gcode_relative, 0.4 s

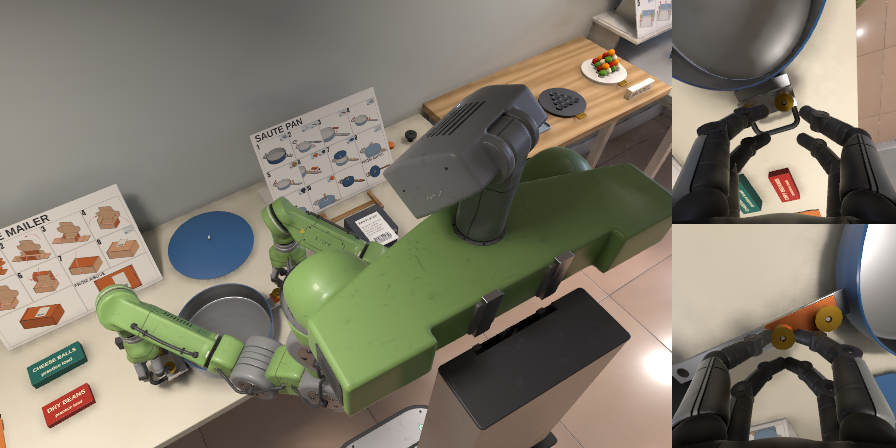R 496 122 885, 0 0 -100, 30 95 0, 19, tips 19 -18 146, 18 17 146, -18 6 145, -18 -4 146. L 418 507 918, 0 0 -100, -97 25 0, 33, tips 18 24 146, 18 -25 146, -18 -24 147, -18 24 147. Base. Camera -262 354 2041, 57 -28 -77, -48 -88 -3

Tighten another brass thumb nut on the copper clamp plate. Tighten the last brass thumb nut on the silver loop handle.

T1 G91 G1 X-2.2 Y-4.0 Z0.1 A-0.1 B0.0 C-16.0 S4.4
T1 M100 (thumb) 0.0 9.5 -5.7
T1 M100 (index) 0.0 -13.1 -9.3
T1 M100 (middle) 0.0 -11.6 -10.8
T1 M100 (ring) 0.0 12.7 -10.8
T2 G91 G1 X0.0 Y0.0 Z0.0 A0.0 B0.0 C0.0 S32.4
